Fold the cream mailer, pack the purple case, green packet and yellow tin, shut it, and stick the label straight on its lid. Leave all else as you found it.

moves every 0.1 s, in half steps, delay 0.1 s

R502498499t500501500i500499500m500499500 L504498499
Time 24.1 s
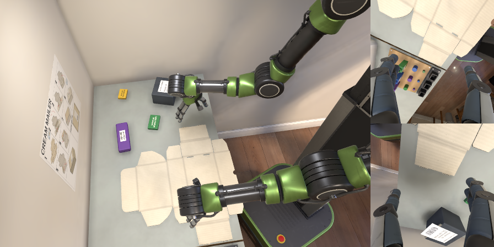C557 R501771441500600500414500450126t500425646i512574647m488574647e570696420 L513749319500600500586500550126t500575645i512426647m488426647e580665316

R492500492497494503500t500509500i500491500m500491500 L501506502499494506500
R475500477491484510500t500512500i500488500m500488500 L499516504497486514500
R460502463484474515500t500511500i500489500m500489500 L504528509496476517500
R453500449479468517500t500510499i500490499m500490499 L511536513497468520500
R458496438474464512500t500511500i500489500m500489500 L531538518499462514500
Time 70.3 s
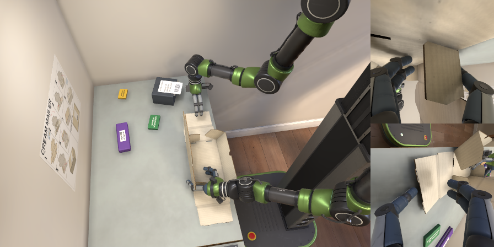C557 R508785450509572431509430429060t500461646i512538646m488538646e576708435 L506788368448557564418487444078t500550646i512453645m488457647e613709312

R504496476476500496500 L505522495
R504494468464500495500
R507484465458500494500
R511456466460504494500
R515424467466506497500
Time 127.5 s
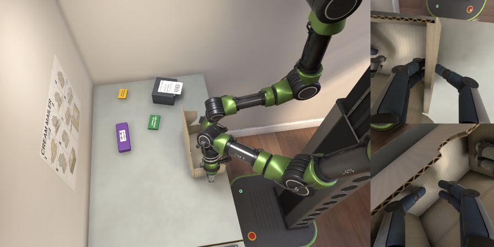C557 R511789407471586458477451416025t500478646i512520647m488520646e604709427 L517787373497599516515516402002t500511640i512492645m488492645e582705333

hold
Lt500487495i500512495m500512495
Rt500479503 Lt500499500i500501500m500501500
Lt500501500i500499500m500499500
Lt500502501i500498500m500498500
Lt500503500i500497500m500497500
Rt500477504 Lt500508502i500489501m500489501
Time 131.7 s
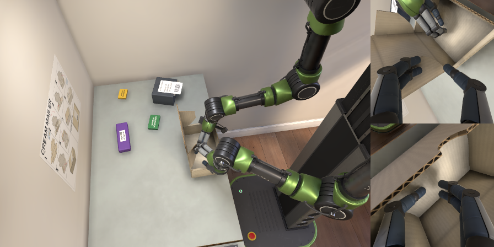C557 R511789407472586458476451416024t500479645i512520647m488520646e604709427 L507758378456570557542572444043t500531645i512469647m488473646e599709319

Li500501500m500495501
L487502503m500495502
Rt500476504 L496502499m500495502
Lm500495501
hold
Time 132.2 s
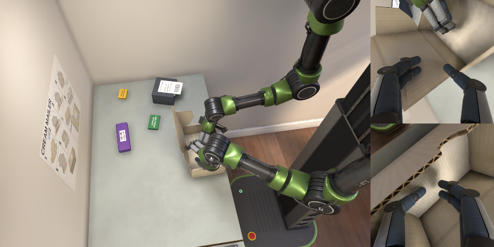C557 R511789407472586458476451416024t500479645i512520647m488520646e604709427 L502758380456570557542572444044t500531645i512469647m488470647e596709320

hold
R512508495t500467502i500508500m500508500 L521494499
R516490496t500456499i500516500m500516500 L544486497
R519472497t500446494i500523500m500524500 L571478489
R524456502t500444490i500525500m500525500 L582472479
R532434506 L580466454m500499500
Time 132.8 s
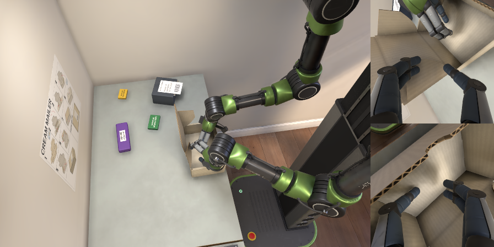C557 R512785406473586457476451416070t500450646i512537647m488537647e607708427 L509755378456570557542572444046t500531645i512470647m488467647e604710316

R535412507498498500500t500476492 L569460431500502500500
R534390504500494500500t500513504 L552454408497506497500m500501500
R528380503502488500500t500527508 L539452396493512496500m500502500
R516376502504478501500t500527507 L528460388490516498500m500503500
R504376501507468504500 L522474380489518501500
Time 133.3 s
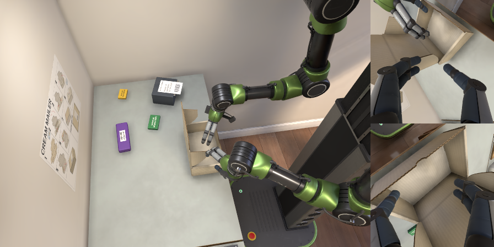C557 R519764407475586457479451415097t500437644i512551647m488551647e615707428 L522746362460572557540570441045t500531645i512470647m488468647e618709311

R496378501508462510500t500507501 L521488377487518503500
R491380502510460517500 L521494375485520502500
R487384503509460521500 L521500377482520499500
R483388504511460523500 L520502379479518495500
R474392504513462524500 L518510389478516488500
